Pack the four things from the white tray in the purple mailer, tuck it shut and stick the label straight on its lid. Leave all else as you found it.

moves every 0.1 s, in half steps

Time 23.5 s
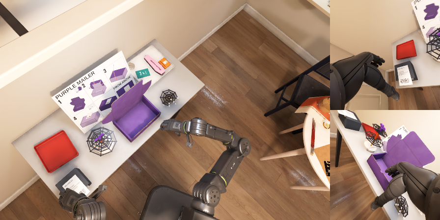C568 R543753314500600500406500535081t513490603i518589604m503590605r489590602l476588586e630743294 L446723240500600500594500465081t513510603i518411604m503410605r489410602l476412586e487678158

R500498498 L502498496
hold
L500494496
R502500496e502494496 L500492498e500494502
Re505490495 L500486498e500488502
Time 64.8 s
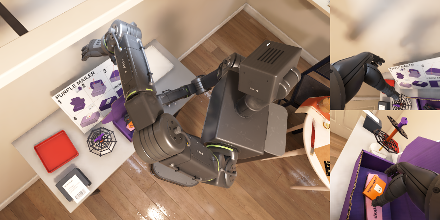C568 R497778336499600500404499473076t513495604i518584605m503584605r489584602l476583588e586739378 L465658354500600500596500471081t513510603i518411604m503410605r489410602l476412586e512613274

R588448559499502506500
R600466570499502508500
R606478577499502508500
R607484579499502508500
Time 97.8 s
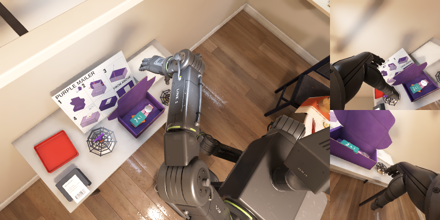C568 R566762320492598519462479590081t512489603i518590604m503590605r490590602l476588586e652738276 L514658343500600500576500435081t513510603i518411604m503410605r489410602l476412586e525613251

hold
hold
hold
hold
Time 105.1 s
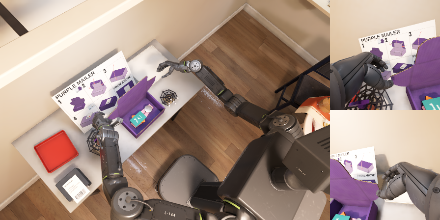C568 R529746396434559453441500581032t513517605i518562605m503562605r490563603l477564592e624724344 L462742326524588540585502447032t512483605i518438606m503438605r490438602l477436592e495669233

L500506498
hold
hold
hold
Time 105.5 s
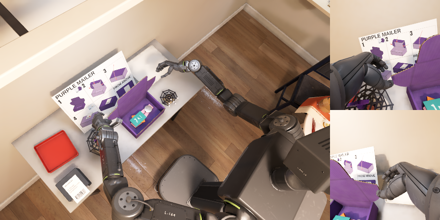C568 R528747396434559453441500581032t513517605i518562605m503562605r490563603l477564592e623723344 L461743326523588541585502447032t512483605i518438606m503438605r490438602l477436592e495671233

hold
hold
L506498497
L508496497
hold
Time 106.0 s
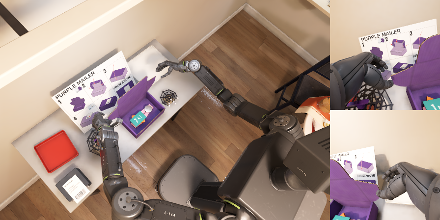C568 R528747396434559453441500581032t513517605i518562605m503562605r490563603l477564592e623723344 L462743326523588541585502447032t512483605i518438606m503438605r490438602l477436592e495671232

L504498496
hold
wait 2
Le500514500
Le499534490
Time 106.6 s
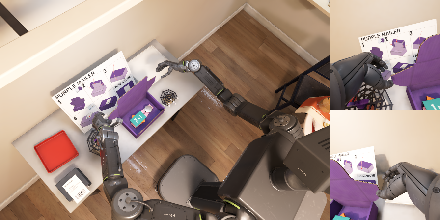C568 R528747396434559453441500581032t513517605i518562605m503562605r490563603l477564592e623723344 L462743326523588541585502447032t512483605i518438606m503438605r490438602l477436592e495671232

L504498498e503554478
Le505566476
Le511572477
Le514572482
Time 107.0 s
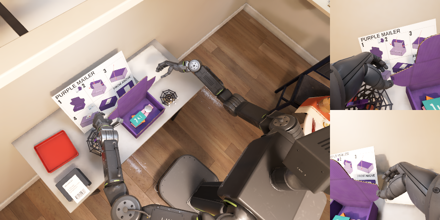C568 R528747396434559453441500581032t513517605i518562605m503562605r490563603l477564592e623723344 L462743326523588540585502447032t512483605i518438606m503438605r490438602l477436592e495680228

Le518572488
Le523572493
Le527574497
Le530572504
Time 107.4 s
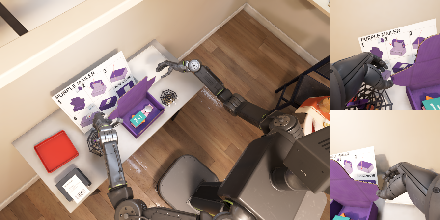C568 R528747396434559453441500581032t513517605i518562605m503562605r490563603l477564592e623723344 L462743326523588540585502447032t512483605i518438606m503438605r490438602l477436592e499693226

Le535572508
Le541570515
Le544568521
Le547564528
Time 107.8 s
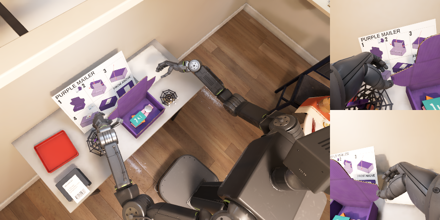C568 R528747396434559453441500581032t513517605i518562605m503562605r490563603l477564592e623723344 L462743326523588540585502447032t512483605i518438606m503438605r490438602l477436592e505705227

L502500496e541550527
Le526530519
hold
hold
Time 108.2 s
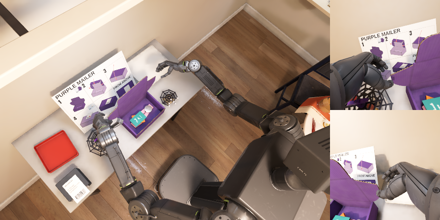C568 R528747396434559453441500581032t513517605i518562605m503562605r490563603l477564592e623723344 L462743325523588541585502447032t512483605i518438606m503438605r490438602l477436592e510711230

hold
R497504494 L504504502
R491512489 L507514505
R482522482 L513528510
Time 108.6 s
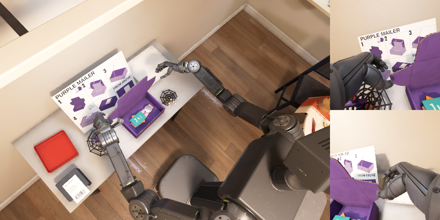C568 R527748395434559453441500581032t513517605i518562605m503562605r490563603l477564592e622723343 L463745326523588541585502447032t512483605i518438606m503438605r490438602l477436592e510712230

R477528477 L516538514
R473528473 L518542516
R475526473 L518542516
R482518478 L515532510
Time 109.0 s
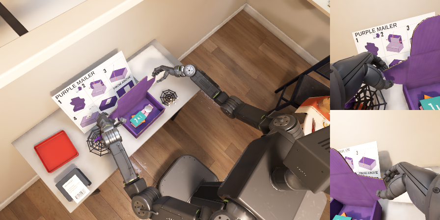C568 R522753391434559453441500581032t513517605i518562605m503562605r490563603l477564592e619724341 L465752329523588541585502447032t512483605i518438606m503438605r490438602l477436592e513714233

R490512485 L511522505
R495504491
hold
hold
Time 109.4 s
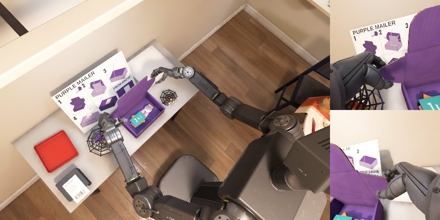C568 R521754390434559453441500581032t513517605i518562605m503562605r490563603l477564592e618725340 L466754330523588541585502447032t512483605i518438606m503438605r490438602l477436592e514715234

hold
hold
L502498498
hold
L500498498
hold
hold
L502498498
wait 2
Rt500506500i500495500m500496501r500494500l500496500 Lt500495500i500506500m500505500r500505500l500505500
hold
Ri500495500m500495500r500494500l500495500 Lt500495500i500506500r500505500l500505500
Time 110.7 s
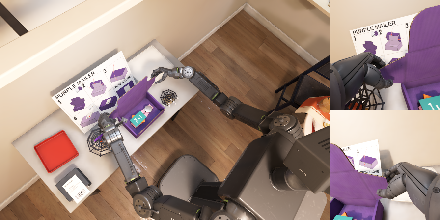C568 R521754390434559453441500581025t513521605i518558605m503559606r490559603l477561592e618725340 L466754330523588541585502447026t512480605i518442606m503441605r490441602l477440592e514714234

Rt500505500i500495500m500494500r500494500l500495500 Lt500495500i500506500m500505500r500505500l500505500
Rt500504500i500495500m500494500r500494500l500495500 Lt500496500i500506500m500505500r500505500l500505500
Rt500504500i500495500m500495500r500494500l500495500 Lt500496500i500506500r500505500l500505500
Rt500505500i500494500m500494500r500494499l500494500 Lt500495500i500507500m500505500r500505500l500505500
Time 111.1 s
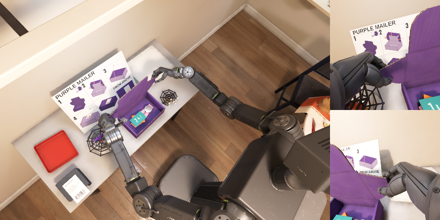C568 R521754390434559453441500581014t513526605i518553605m503553606r490552603l477555592e618725340 L466754330523588541585502447015t512475605i518449606m503446605r490447602l477445592e514714234

Rt500505500i500494500m500494500r500494499l500494500 L502498498t500495500i500507500m500505500r500505500l500505500
R502496496t500505500i500494500m500494500r500494500l500494500 Lt500495500i500507499m500505500r500505500l500505500
Rt500505500i500494500m500494500r500495500l500494500 Lt500495500i500502499m500505500r500505500l500505500
Ri500494500m500494500r500500499l501494500 Lt500495500m500505500r500506500l500505500
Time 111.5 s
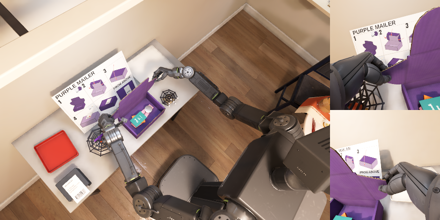C568 R521754390434559453441500581003t513530605i518546606m503546606r489547603l476548592e618725340 L466754330523588541585502447003t512470605i518456605m503452605r490453602l477451592e514714234

Rt501513495i499493497m500497498r500497499l501494500 Lt500495500m500505500r500505500l500505500
Rt503526487i499488493m501494496r501495498 Lt500498500i500501500m500501500l500505500
Rt505534479i499484490m501491493r501495498 Lt502485494i499508498m500503498r500503499
Rt505533480r501495498 Lt504472485i499515493m501507495r501504498
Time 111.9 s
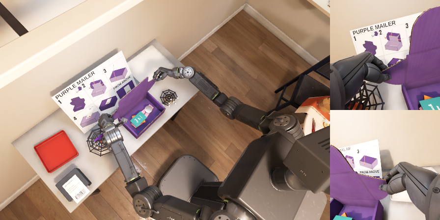C568 R521754390434559453441500581000t513533604i518543605m503545605r489546602l477543592e618725340 L466754330523588541585502447001t513468605i518455605m503454606r489457603l476457592e514714234

Rt505533481i498482490m501489494l500498500 Lt505466479i498519490m501510494r501505498
R505498495t504531482i499480490 L507498495t503475486i500515492m500508495r501504498
R512498487502502498500 L513498489498496500500i501516492
R515496476503506494500 L524498485496494502500t503473484i499518491m500509495r501505498
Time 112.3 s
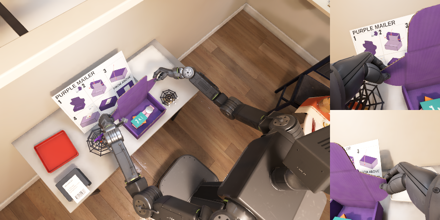C568 R522754389434559453442500581000t513535604i518544605m506544605r490545602l477541592e619726339 L467754330523589540585502447000t513465604i516455605m503454605r490457602l476458592e514715233

R519496462505508493500 L536496482494490503500t504470481i500519490m501510495
R516496454505514493500 L546498485496486504500t504472485i500517492m501509496
R510498449503520492500 L551498494498480500500t504470482i499519490m501510495r501505497
R502498450501528494500 L548498502500472498500
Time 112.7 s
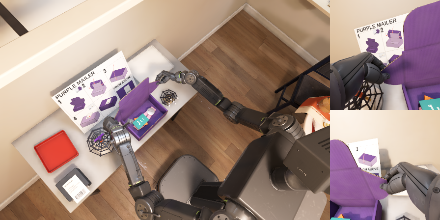C568 R525754384434564460448500586000t513535604i517544606m506544605r490543601l477540592e625730334 L472754326518590539589502454000t512464603i516454606m502455605r490459602l476458592e516719229

R495500455500534496500 L541500507504466496500i500522488r500502499
R492502463500540498500t504531482i498478488e488530430 L534502506507460495500i499524487m501506496r500498501
R492502467500542498500e482526431 L529504508509458495500t501471483i499524488m501504498r500500501
R490504467500544498500e478520433 L527504507511456495500
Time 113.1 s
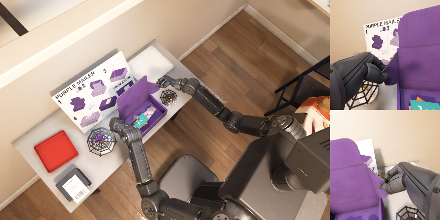C568 R526754379429565474466500594000t515534604i518545606m506543604r490541600l477540592e625736323 L477753327512589544596501472000t516464603i517453606m503458603r490460601l476458592e523724231

R488504466500544498500e470516432 L527504509510456497500i499522489r500502499
R488502468500544498500e464510433 L527502509510456497500t499471482i498524487r500502499
R485502470500542498500e459506435 L525504511510456499500
R483502470498542498500e458502443 L523502513510458499500
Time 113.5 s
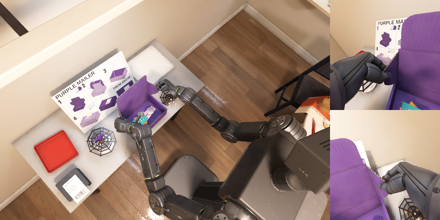C568 R524754375425566496495499600000t516534604i518545606m506543604r490541600l477540592e620738311 L481753328498586551600501502000t516464603i518453606m504457604r490463600l476458592e530728235

R483502472498540500500t501532481r500499500e459498453 L523504513508460499500t498471483i498522489
R485502476498536500500e464494464 L523502513508464499500
R484502480500530500500e467492474 L519502512508470501500
R486502482500522498500e474492485 L515502512506476501500t497472483i498523488m500504498
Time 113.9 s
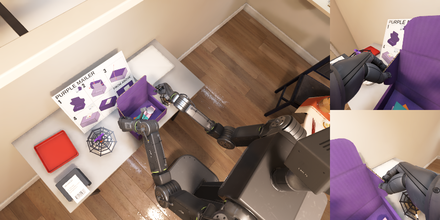C568 R523754372426566513518500598000t516534604i518545606m506544605r490540600l477540592e615738304 L483754330486583554597501524000t516464604i518453606m504457604r490463600l476458592e536730241

R488502484498516498500e479494493 L513502510504482500500i498524487
R491502489498512500500t500531482m498490495r500499500e486496498 L511502507504488500500
hold
Ri497478489m499491495 Lt496472483
